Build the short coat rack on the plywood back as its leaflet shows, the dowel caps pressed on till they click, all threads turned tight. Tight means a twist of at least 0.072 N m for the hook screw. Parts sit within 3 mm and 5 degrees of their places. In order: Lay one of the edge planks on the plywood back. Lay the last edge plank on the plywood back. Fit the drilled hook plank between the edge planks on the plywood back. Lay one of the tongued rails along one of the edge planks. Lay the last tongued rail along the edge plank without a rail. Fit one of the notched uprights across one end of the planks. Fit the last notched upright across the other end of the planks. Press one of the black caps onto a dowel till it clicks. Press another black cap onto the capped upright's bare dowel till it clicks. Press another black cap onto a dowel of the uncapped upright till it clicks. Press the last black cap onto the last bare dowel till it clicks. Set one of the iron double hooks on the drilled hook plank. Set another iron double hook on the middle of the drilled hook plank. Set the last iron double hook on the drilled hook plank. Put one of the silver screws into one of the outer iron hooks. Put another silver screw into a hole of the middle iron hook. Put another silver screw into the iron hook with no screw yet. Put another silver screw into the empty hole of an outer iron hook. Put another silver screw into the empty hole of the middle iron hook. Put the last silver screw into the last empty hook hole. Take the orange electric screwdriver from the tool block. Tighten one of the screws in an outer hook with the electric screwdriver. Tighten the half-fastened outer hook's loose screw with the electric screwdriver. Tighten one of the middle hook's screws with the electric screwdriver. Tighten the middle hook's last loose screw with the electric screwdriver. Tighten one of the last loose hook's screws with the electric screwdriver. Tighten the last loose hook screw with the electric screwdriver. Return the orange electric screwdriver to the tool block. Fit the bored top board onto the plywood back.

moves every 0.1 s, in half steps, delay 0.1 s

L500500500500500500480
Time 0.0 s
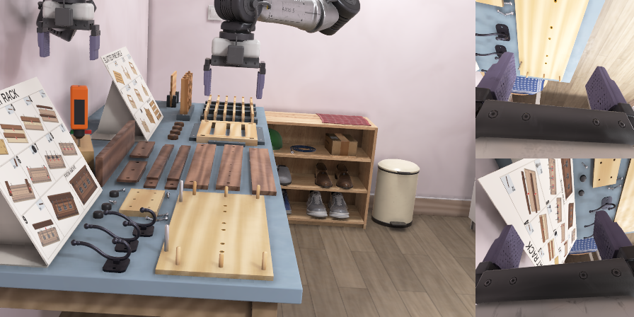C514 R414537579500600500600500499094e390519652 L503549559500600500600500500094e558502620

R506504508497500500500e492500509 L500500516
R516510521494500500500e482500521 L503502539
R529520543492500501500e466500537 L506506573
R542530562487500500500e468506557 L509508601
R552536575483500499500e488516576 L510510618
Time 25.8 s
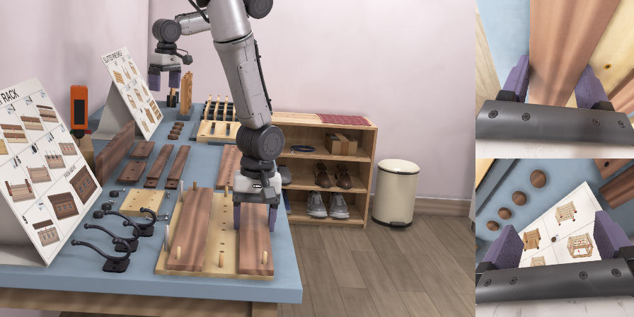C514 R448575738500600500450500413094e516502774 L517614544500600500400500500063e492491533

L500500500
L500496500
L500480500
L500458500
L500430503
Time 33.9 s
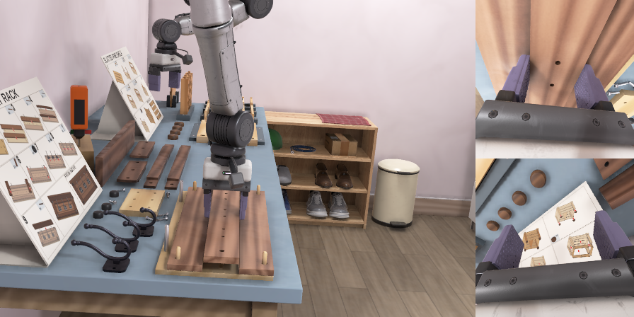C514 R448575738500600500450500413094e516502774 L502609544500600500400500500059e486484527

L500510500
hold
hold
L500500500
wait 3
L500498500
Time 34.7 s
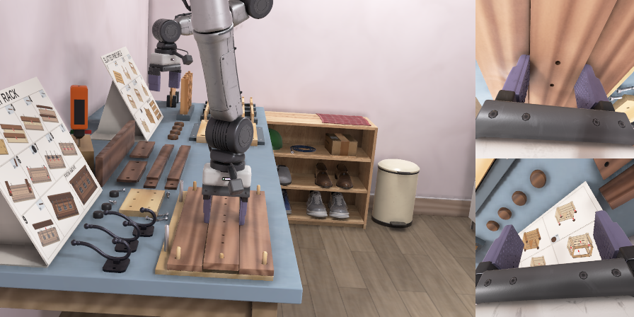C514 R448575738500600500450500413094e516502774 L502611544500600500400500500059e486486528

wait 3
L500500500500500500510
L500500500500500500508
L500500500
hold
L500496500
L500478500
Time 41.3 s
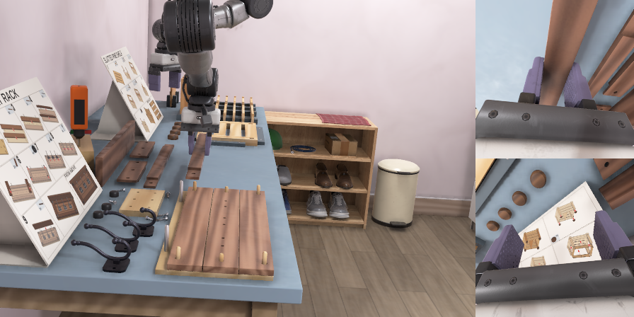C514 R448575738500600500450500413094e516501774 L485598625500600500400500500029e480515556

L551500386
L551500386
L551500386
L550500388
L550500385
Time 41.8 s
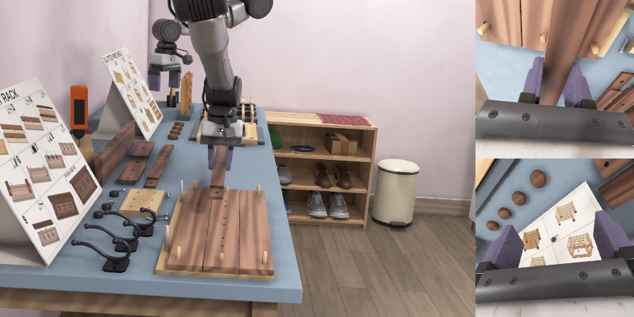C514 R448575738500600500450500413094e516502774 L499598594500600500400500500029e485498537

L548500386e505448463
L550500388
L550500388
L551500386
L549500389
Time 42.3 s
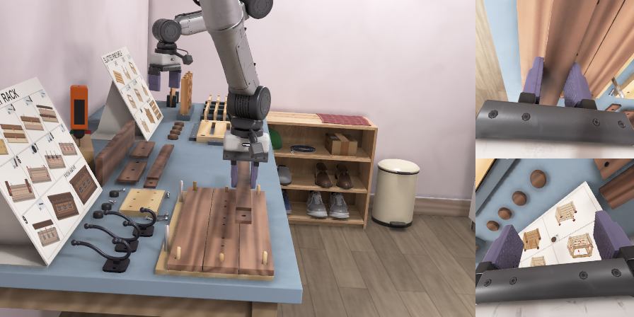C514 R448575738500600500450500413094e516502774 L513599563500600501400500500029e488484527

L544504401
L530520434
L515532466
L505524491
L501508498
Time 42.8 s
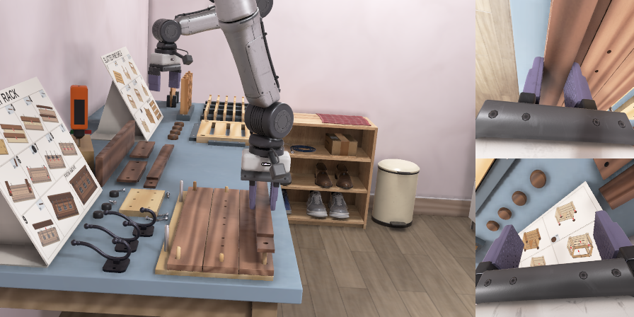C514 R448575738500600500450500413094e516502774 L521603544500600501400500500029e493482527

hold
hold
L500506500
L498512499
L500520500e498518512
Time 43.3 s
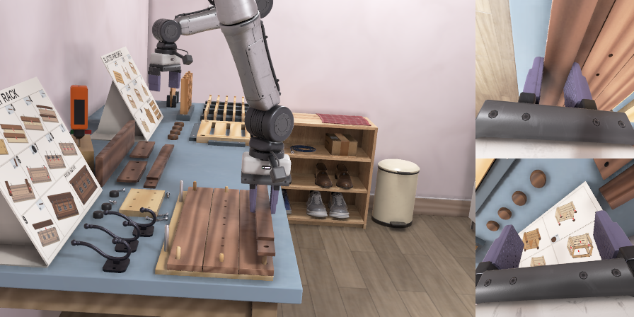C514 R448575738500600500450500413094e516502774 L521605544500600500400500500029e493483528

L502526501
L501526498
L503520500
L501510498
hold
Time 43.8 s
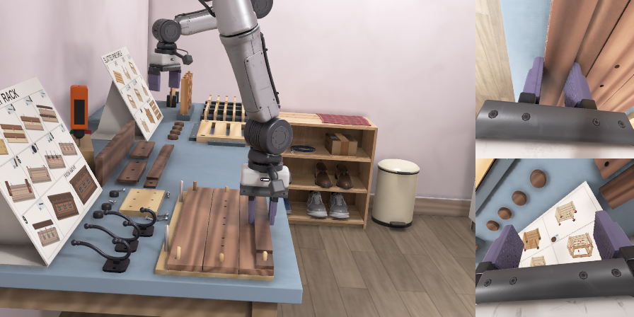C514 R448575738500600500450500413094e516501774 L521611544500600500400500500029e494488532

hold
L500500500
hold
hold
hold
L500500500500500500510
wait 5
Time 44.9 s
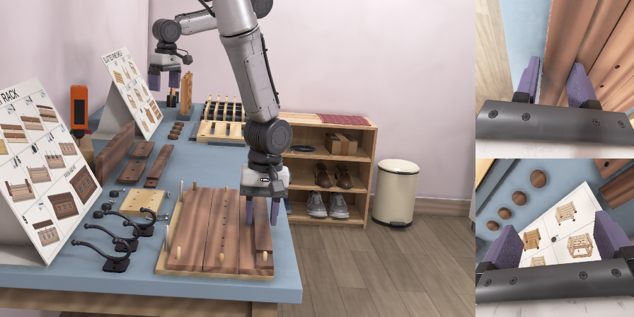C514 R448575738500600500450500413094e516501774 L521611544500600500400500500039e494488532

L500492500
L500474500
L498450506
L489428519
L475428545
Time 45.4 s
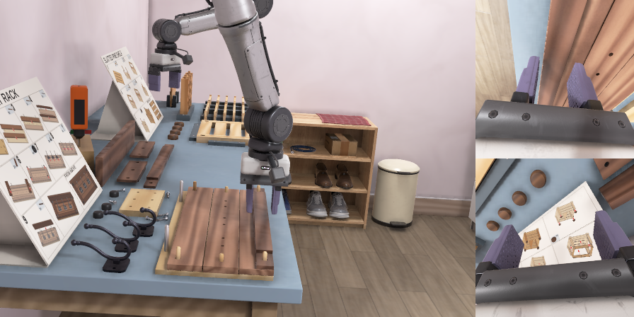C514 R448575738500600500450500413094e516501774 L521603545500600500400500500039e493483528

L456456578
L441486605
L436500613
L437500612
L439500610e479550525
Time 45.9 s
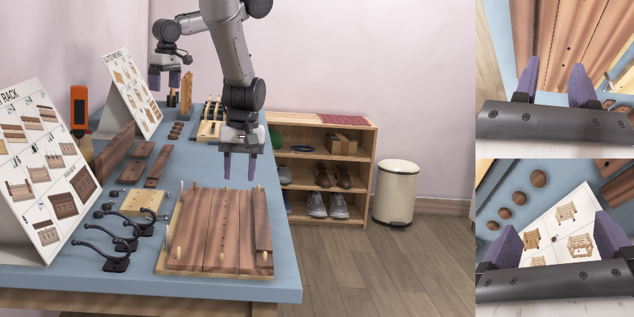C514 R448575738500600500450500413094e516501774 L507594569500600500400500500039e487481525

L439500610e479554532
L439500610e482558537
L439500610
L439502610
L439500610
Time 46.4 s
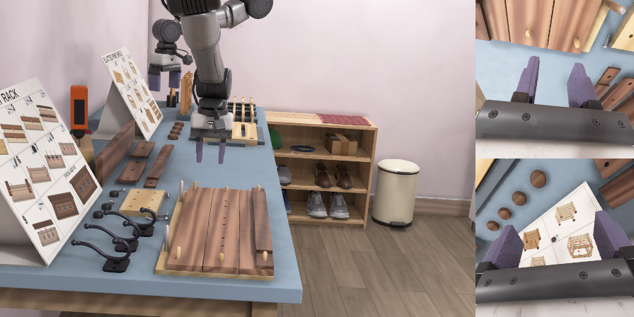C514 R448575738500600500450500413094e516502774 L490594599500600500400500500039e482496534

L439500610
L437500609
L438500608e468562575
L440500609e465558583
L439500610
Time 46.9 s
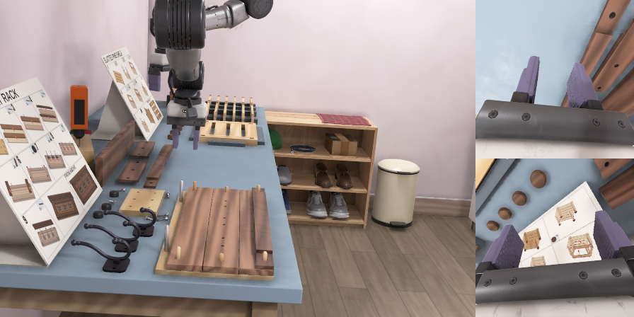C514 R448575738500600500450500413094e516502774 L473594630500600500400500500039e476514553

L440500609
L440498606
L447498594
L461498572
L477500543
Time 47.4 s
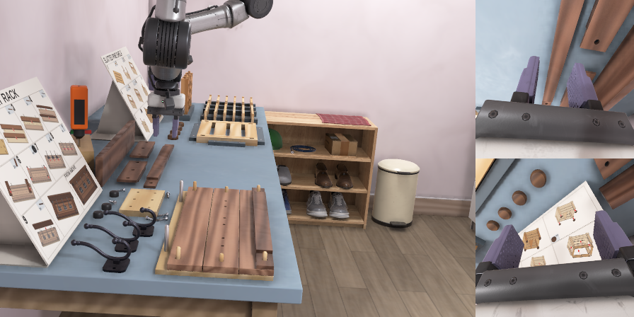C514 R448575738500600500450500413094e516501774 L457594658500600500400500500039e467526577

L490500518
hold
hold
hold
L500516500
L500536500
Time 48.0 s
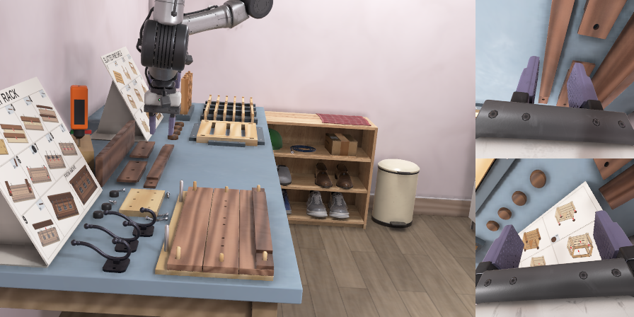C514 R448575738500600500450500413094e516501774 L455594662500600500400500500039e465528583

L499554502
L497566500
L500566500
L501558498
L500542500
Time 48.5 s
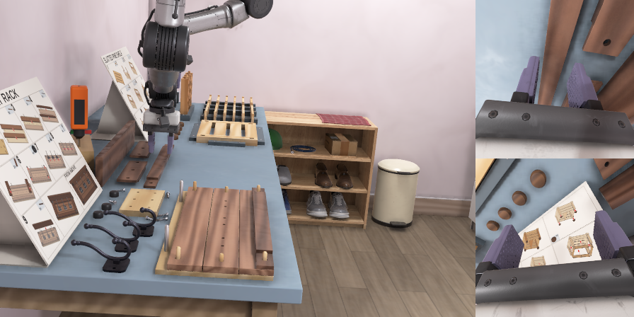C514 R448575738500600500450500413094e516501774 L455609662500600500400500500039e465529588

L500528500
L500514500
hold
hold
L500500500500500500461
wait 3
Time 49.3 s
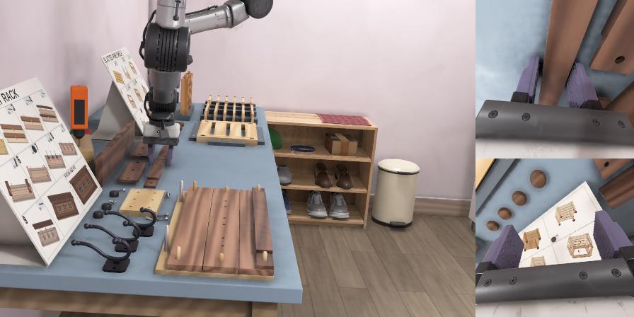C514 R448575738500600500450500413094e516501774 L455616662500600500400500500039e465529591

hold
hold
L500496500e493500496
L500474500
L498448496
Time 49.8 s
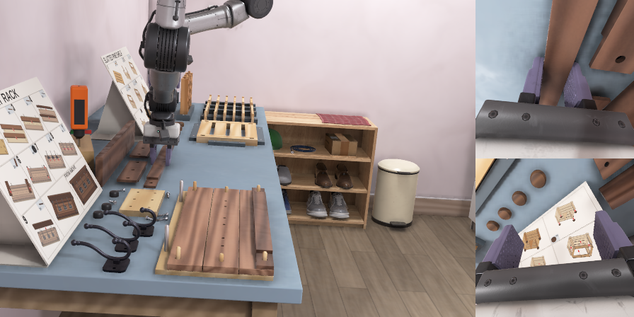C514 R448575738500600500450500413094e516501774 L455616662500600500400500500029e465529591

L504424480
L512418455
L520446417
L527482387
L531498372
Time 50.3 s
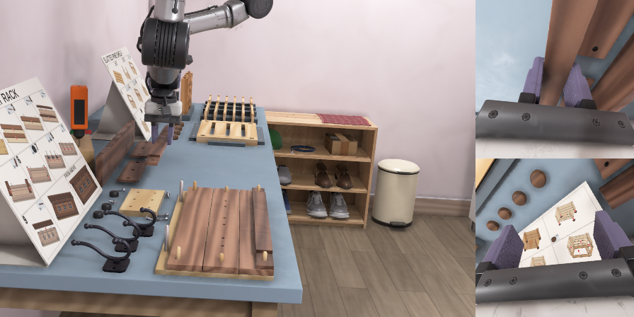C514 R448575738500600500450500413094e516501774 L457599652500600500400500500029e466525575

L530500374e514444397
L529500375
L530500374
L533500374
L530502374
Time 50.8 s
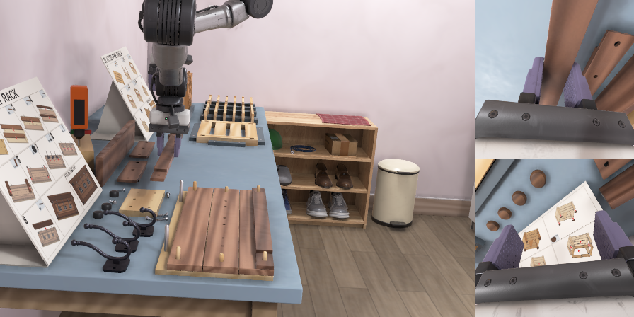C514 R448575738500600500450500413094e516501774 L466598617500600500400500500029e471510547

L528500377
L529500375
L530500374
L530500374
L532500375
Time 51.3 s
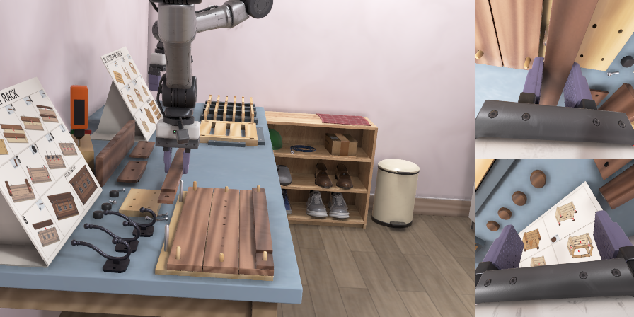C514 R448575738500600500450500413094e516501774 L474599583500600500400500500029e475490529

L530500377
L529500378
L527504387
L517520423
L509532461
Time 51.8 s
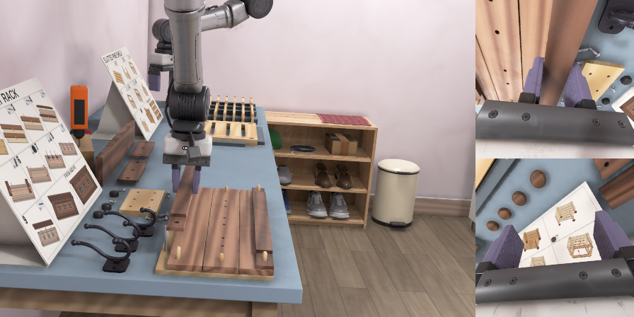C514 R448575738500600500450500413094e516501774 L482599549500600501400500500029e478476521

L503524490
L501508498
hold
hold
L498506499e493506502
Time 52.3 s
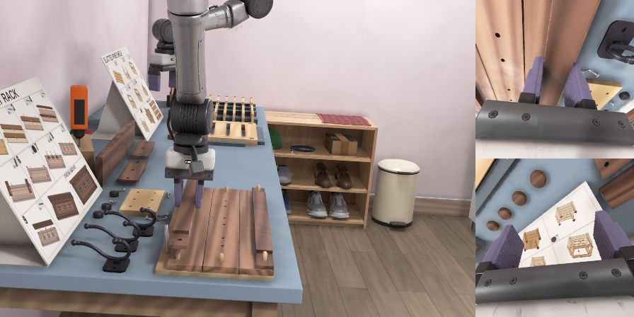C514 R448575738500600500450500413094e516501774 L484604544500600500400500500029e479479523

L498512499
L497520500
L500526503
L500526500
L500520500
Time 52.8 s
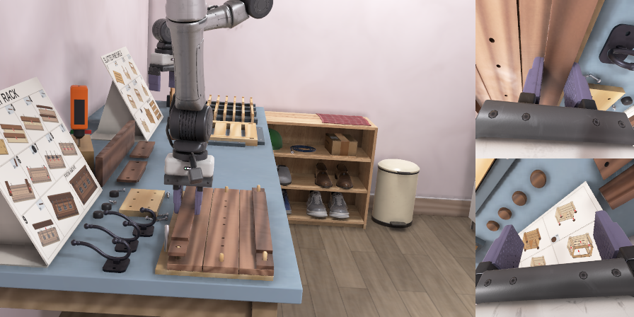C514 R448575738500600500450500413094e516501774 L483608544500600500400500500029e478482525

L500510500
hold
hold
L500500500500500500510
L500500500500500500507
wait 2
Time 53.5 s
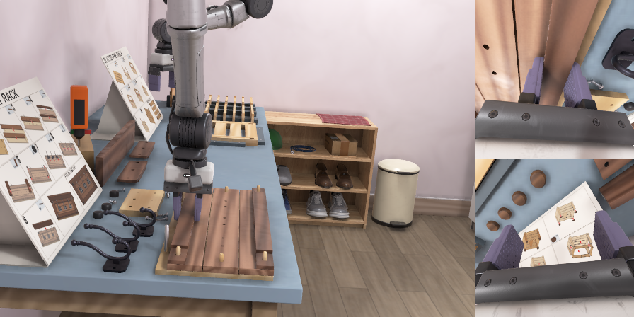C514 R448575738500600500450500413094e516501774 L483611544500600500400500500029e479485526

hold
hold
L500496500
L500480500
L500456500
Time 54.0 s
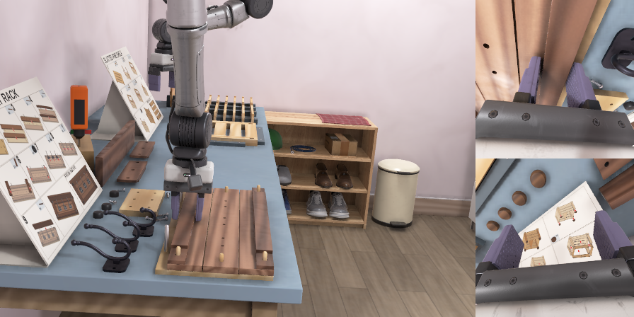C514 R448575738500600500450500413094e516501774 L483610544500600500400500500036e479484526

L497426503
L491410516
L472430552
L455462590
L445486613
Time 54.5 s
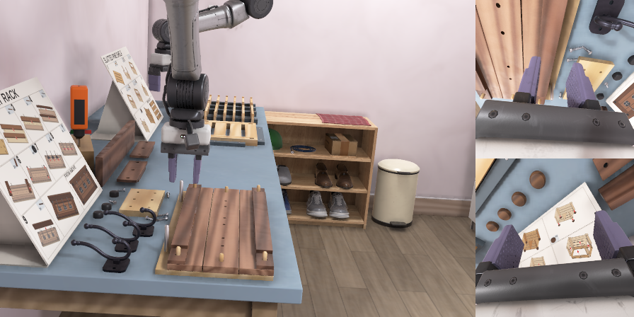C514 R448575737500600500450500413094e516501774 L479592552500600500400500500036e476471519

L445496616
L445500616
L443502614e476566535
L443500614e471570541
L442500616
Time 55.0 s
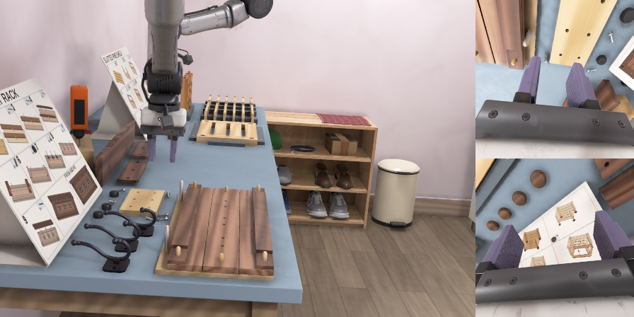C514 R448575738500600500450500413094e516501774 L464591583500600500400500500036e471484525

L445500613
L445500613
L445500613
L443500614
L443500614
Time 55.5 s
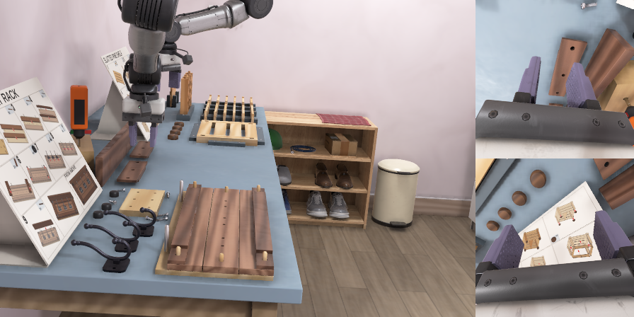C514 R448575738500600500450500413094e516501774 L448590615500600500400500500036e463504541

L445500613
L445500613e453552594
L445500613e450544599
L444498610
L451498602
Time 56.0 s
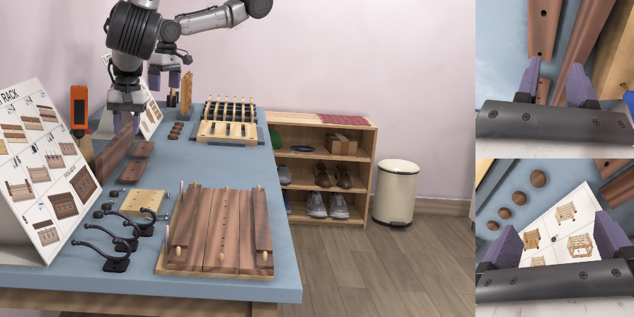C514 R448575738500600500450500413094e516501774 L433591646500600500400500500036e451520567

L462500580
L472500555
L487500525
hold
hold
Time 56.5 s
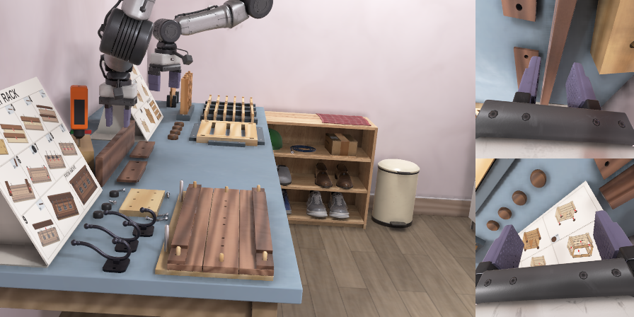C514 R448575738500600500450500413094e516501774 L425590662500600500400500500036e444524585

hold
L500514500500500500497
L500528500
L502538501
L500542500
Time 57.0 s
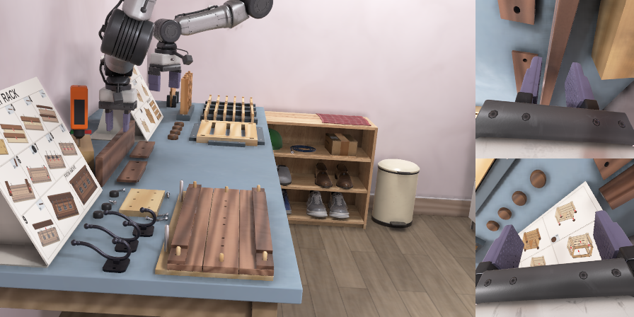C514 R448575738500600500450500413094e516501774 L425594662500600500400500500033e444525586

L500536500
L500524500
L500512500
hold
hold
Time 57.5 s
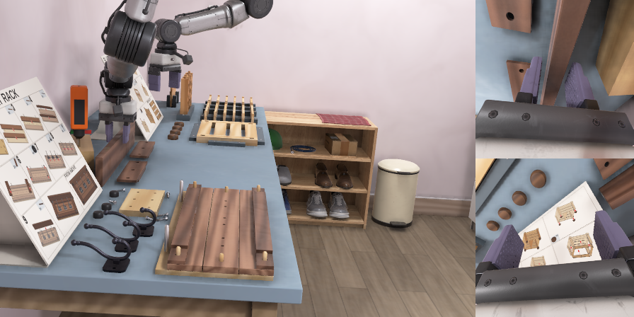C514 R448575738500600500450500413094e516501774 L425602662500600500400500500033e445526588

L500500500500500500467
hold
hold
hold
hold
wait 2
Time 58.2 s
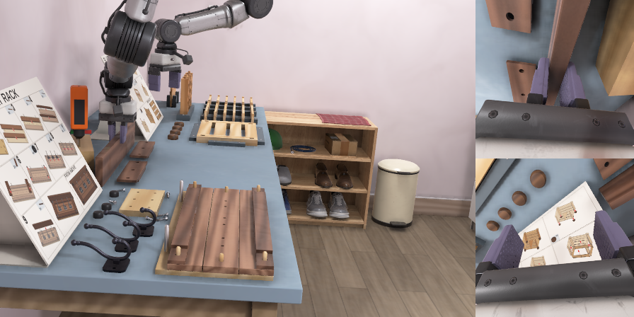C514 R448575738500600500450500413094e516501774 L425602662500600500400500500018e445526588

L493500499
L486500501
L487500500
hold
hold
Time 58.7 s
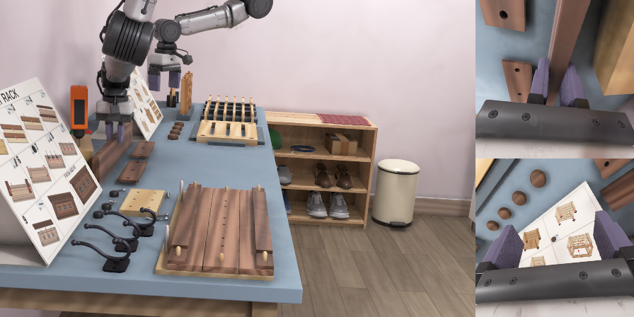C514 R448575738500600500450500413094e516501774 L423602662500600500400500500017e444525589

hold
L500500500500500500540
L500500500500500500540
L500500500500500500540
L500500500500500500540
L500500500500500500538
hold
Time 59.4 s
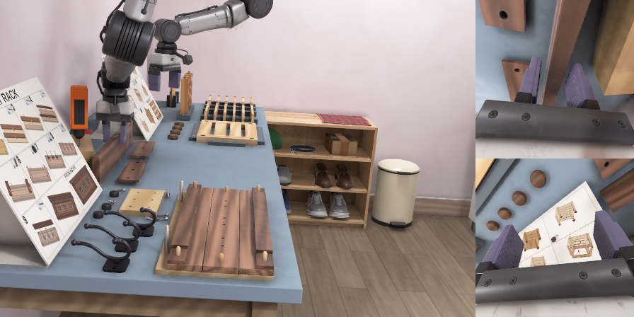C514 R448575738500600500450500413094e516501774 L423602662500600500400500500039e444525589

hold
hold
hold
hold
L500496500
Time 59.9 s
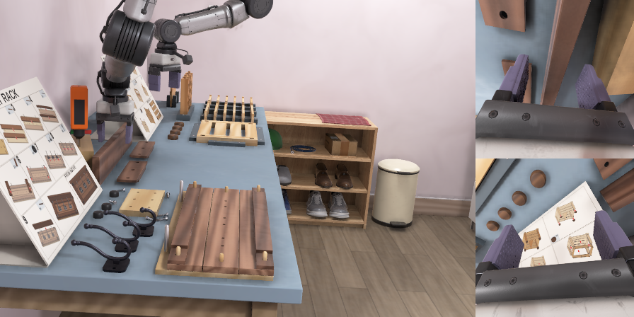C514 R448575738500600500450500413094e516501774 L423602662500600500400500500063e444525589

L500480500
L502464504
L512452526
L525448555
L540468583
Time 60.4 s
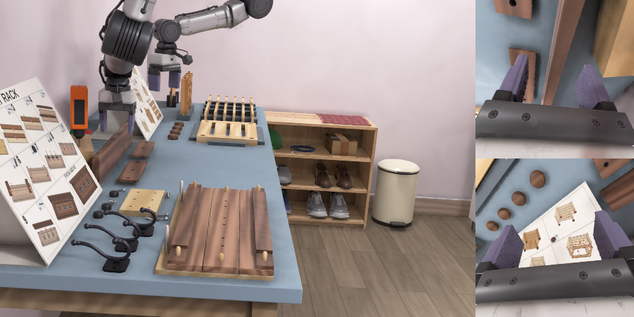C514 R448575737500600500450500413094e516501774 L425593666500600500400500500063e444525588

L547490597
L550500599
L542502590500498500500e513504584
L529514561
L515524531
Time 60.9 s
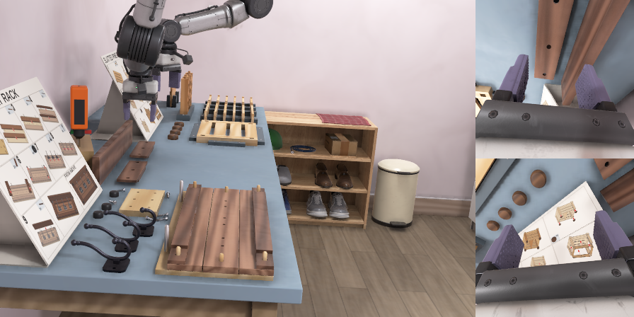C514 R448575738500600500450500413094e516501774 L437591690500600500400500499063e448528609

L507518511
hold
hold
hold
L503516500
